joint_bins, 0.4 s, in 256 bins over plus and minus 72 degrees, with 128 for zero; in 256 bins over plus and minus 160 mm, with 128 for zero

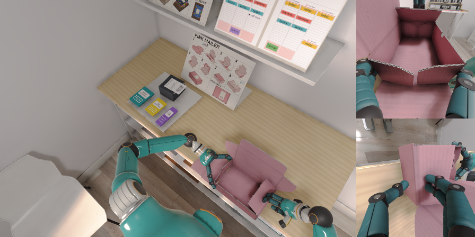R joints 41 50 -23 112 84 -81 -41, 420 -131 89, 0 59 -81, 1 81 59, 34, tips 0 -23 146, 12 28 148, -12 27 148. L joints 37 54 -40 94 126 -53 4, 425 103 43, 0 -93 -37, -100 0 0, 126, tips 0 86 138, 12 -84 140, -12 -83 140. Torso joints 460. Base. Camera 33 -82 1190, 36 42 -84, 66 -75 -9

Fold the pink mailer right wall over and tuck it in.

147 123 109 130 111 111 149 72 128 128 128 128 125 128 128 126 128 128 128 128 128 128 128 128 255 128 137 123 128 120 124 128 120 124 128 128 128 128
